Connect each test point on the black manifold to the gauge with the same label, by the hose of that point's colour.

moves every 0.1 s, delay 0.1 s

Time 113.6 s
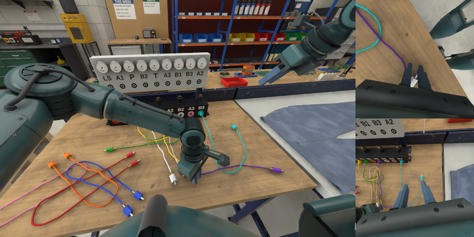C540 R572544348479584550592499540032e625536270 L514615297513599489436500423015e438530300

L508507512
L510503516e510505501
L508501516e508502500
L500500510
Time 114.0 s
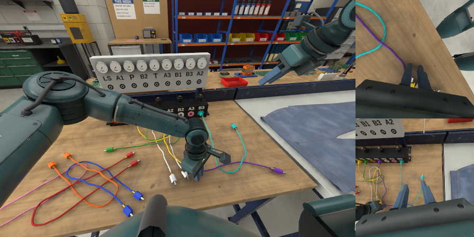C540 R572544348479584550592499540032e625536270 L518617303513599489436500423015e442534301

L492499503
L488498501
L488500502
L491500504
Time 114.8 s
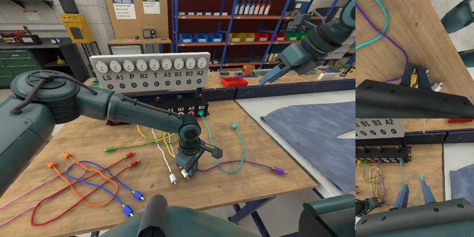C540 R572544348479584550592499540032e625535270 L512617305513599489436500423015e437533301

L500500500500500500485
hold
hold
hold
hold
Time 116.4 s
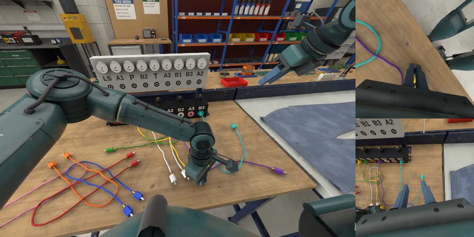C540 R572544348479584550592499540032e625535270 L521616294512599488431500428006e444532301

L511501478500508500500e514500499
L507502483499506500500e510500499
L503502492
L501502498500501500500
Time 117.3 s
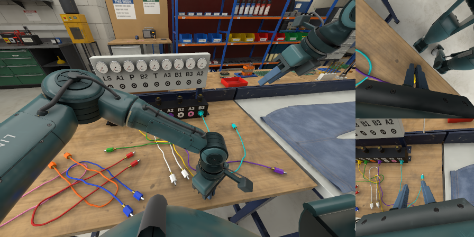C540 R572544348479584550592499540032e625536270 L525617286511599487424500436006e450533300

hold
hold
hold
hold
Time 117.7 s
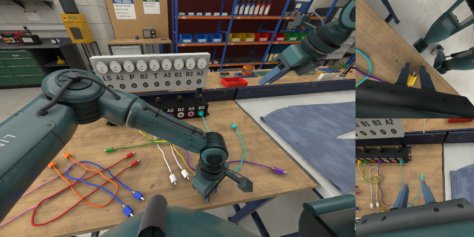C540 R572544348479584550592499540032e625536270 L525617286511599487424500436026e450533300

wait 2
L500495500
L500489500
L499480500
L499474501498501498500
L499474502494502495500
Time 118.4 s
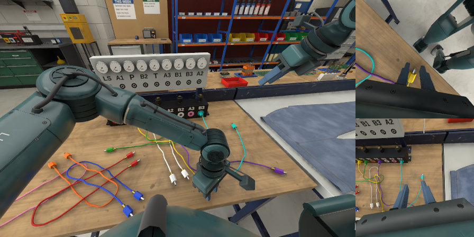C540 R572544348479584550592499540032e625536270 L525613286511599487424500436026e449531300

L499479503489504492500
L497485505483506488500
L495490507479508485500e467536503
L493495507479508485500
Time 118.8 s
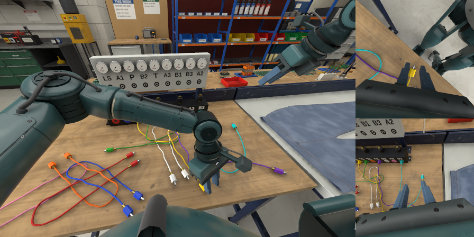C540 R572544348479584550592499540032e625536270 L524603287523592468419499441026e436539301

L493499506481507486500
L495506504486505490500
L497512503491503494500
L499513501496502498500
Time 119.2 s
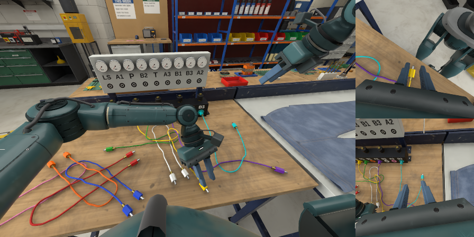C540 R572543348479584550592499540032e625535270 L521602290533577446415500448026e431550301

L499510501
L500505500500500500500
hold
hold
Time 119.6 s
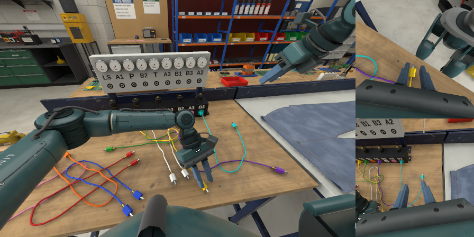C540 R572543348479584550592499540032e625535270 L521606290534574442414500450026e431554301

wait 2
L499505502
L498510504
L498517504
L499520504500499500500
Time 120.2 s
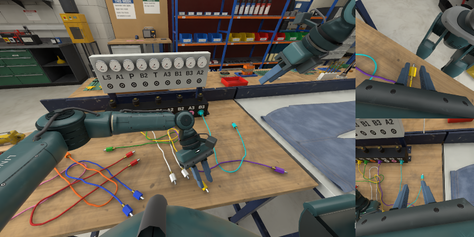C540 R572543348479584550592499540032e625535270 L520608291534574442414500449026e431555300

L500517502
L500512501
hold
L500502500
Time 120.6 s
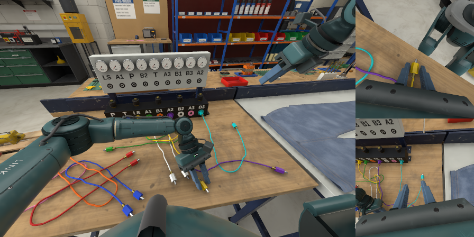C540 R572543348479584550592499540032e625535270 L520615292534574442414500449026e431560300

hold
L500500500500500500474
hold
hold
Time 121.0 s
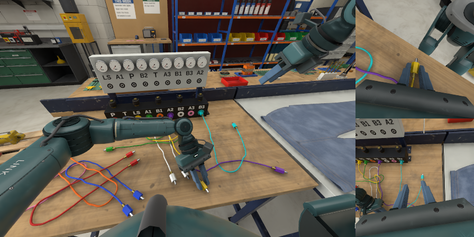C540 R572543348479584550592499540032e625535270 L520616292534574442414500449019e431560300

hold
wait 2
L500495500
L500488500e500490502
L499478500
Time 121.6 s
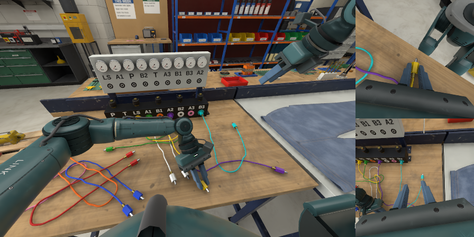C540 R572543348479584550592499540032e625535270 L520614292535574442414500449018e431560300

L498470501500499500500
L494464507500493500500
L489463514500487500500e474478497
L481465522499479500500e463478493
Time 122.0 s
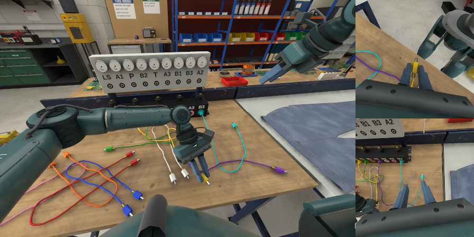C540 R572543348479584550592499540032e624535270 L518601294538574445418500443018e428553300

L475471528499473500500e456479489
L470477534500469500500
L468482536500468500500
L467484537500468499500
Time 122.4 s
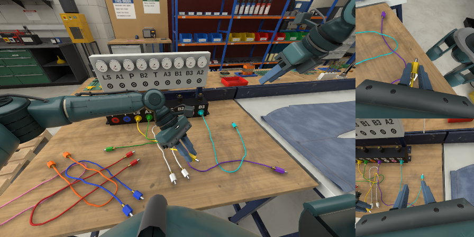C540 R572543348479584550592499540032e625535270 L508590306556574464446500416018e411544296

L466485538500469499500e464485478
L464485539500468500500e466483476
L462485539500468500500e471481476
L460486539500468500500
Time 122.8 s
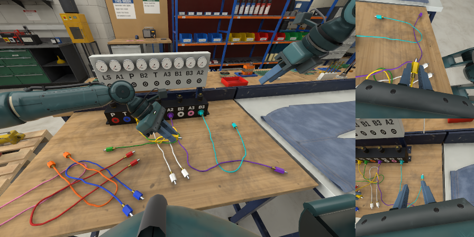C540 R572543348479584550592499540032e625535270 L493584322567574493490500401018e394538286

L458486539500468500500
L457485539500468500500
L456485538500468500500e486481480
L453485538499467500500e489479481
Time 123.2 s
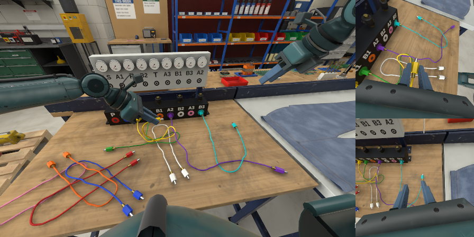C540 R572543348479584550592499540032e625535270 L473577340561574527541500409018e383530275

L452485537499467500500e492481484
L451486535500468500500e495482486
L449486535500468500500
L448485534500468500500
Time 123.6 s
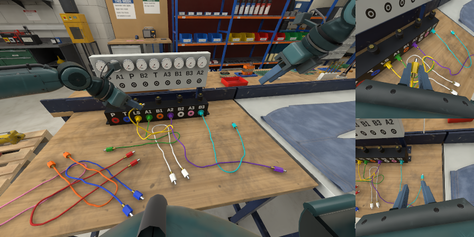C540 R572543348479584550592499540032e625535270 L452571355543574552578500437018e381522269

L447485532500467500500
L446485530500467500500e506483498
L446486529500468500500
L447487528500469500500
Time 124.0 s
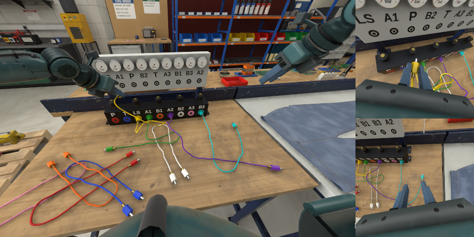C540 R572543348479584550592499540032e624535270 L429565368515574566598500479018e383516268

L450491527499471500500
L461499527500477500500
L472508528500484501500e516502519
L484516527500492501500e516506520
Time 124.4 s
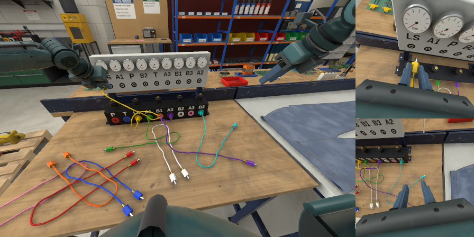C540 R572543348479584550592499540032e624535270 L414563378494574567599499510018e386515271

L492518524500497500500
L497515516
L498509510
hold
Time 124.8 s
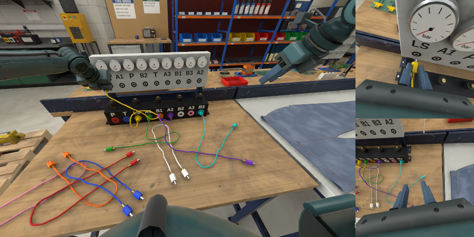C540 R572543348479584550592499540032e625535270 L410569386490574566599500515018e392519279

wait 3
L500500500
hold
hold
L499500502
L498500505
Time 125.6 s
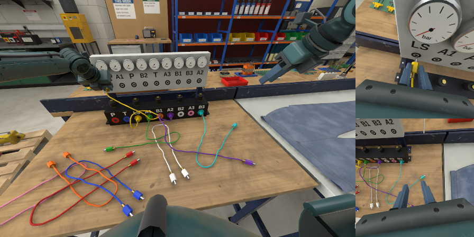C540 R572543348479584550592499540032e624535270 L410570387490574566599500515018e392519280

L498501508
L498501510500499501500
L498501511
L499500512501500500500
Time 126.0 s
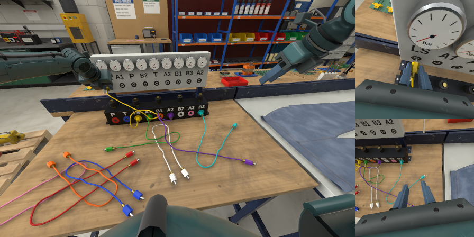C540 R572543348479584550592499540032e625535270 L409570390489574566599501516018e395521283

L498501515502500500500
L498502516503500500500
L497502518504500500500
L497503518504501501500
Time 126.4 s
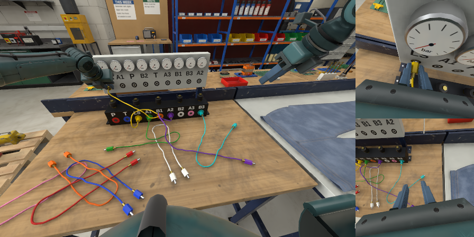C539 R572543348479584550592499540032e624535271 L409570393489575566599500516018e396523285

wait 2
L497503516504500500500
hold
L497503515
L498502511
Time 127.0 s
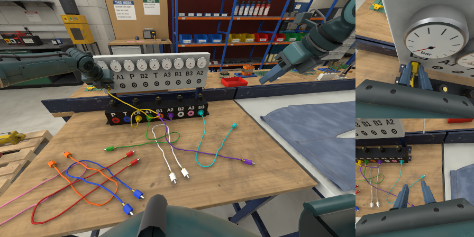C539 R572543348479584550592499540032e624535271 L409570394489575565599500516018e397523286

L499501506503500500500
L500501501502500500500e498495497
L501500498501500500500
L501500497
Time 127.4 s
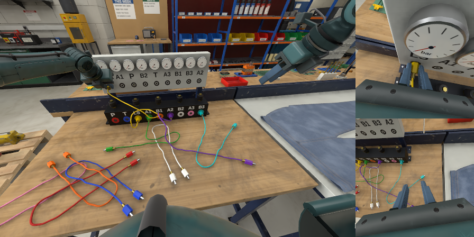C540 R572543348479584550592499540032e625535270 L409570392489574566599500516018e396522284

hold
hold
L501500497499500500514
hold
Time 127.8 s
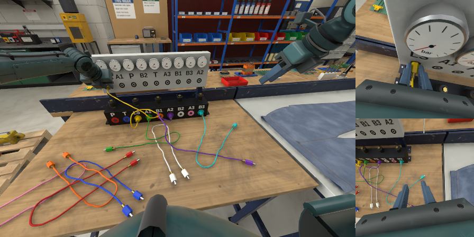C540 R572543348479584550592499540032e625535270 L409570392489574567599500516018e396521283

hold
hold
hold
hold
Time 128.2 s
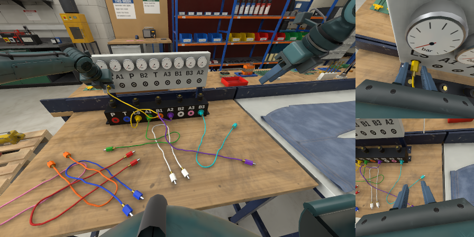C540 R572543348479584550592499540032e625535270 L409570391489574566599500516032e396521283

hold
L501495496500500500494
L502490492500501500500
L504484485500503500500
L506483479499506499500
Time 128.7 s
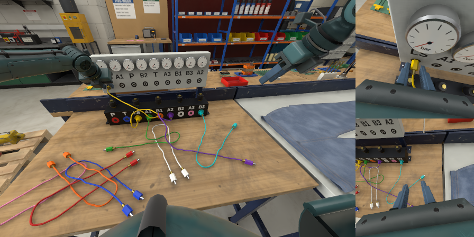C540 R572543348479584550592499540032e624535270 L410568390489574566599500515026e394520281

L511488473497513500500
L515496469494521500500
L518506466492527501500e480506481
L518512463492531501500e481509483
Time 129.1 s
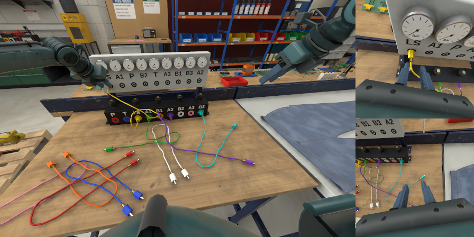C540 R572543348479584550592499540032e624535270 L414563379501577564600500498026e387518274

L517517460492532502500
L515521458492532503500
L512524456492533505500
L510527455493533505500
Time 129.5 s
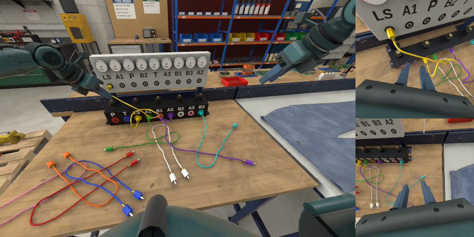C540 R572543348479584550592499540032e625535270 L421570363524584549589500455026e379523267

L507529455493533506500e489512488
L504531455494532507500e491509489
L501532457495531507500
L499534459496530507500
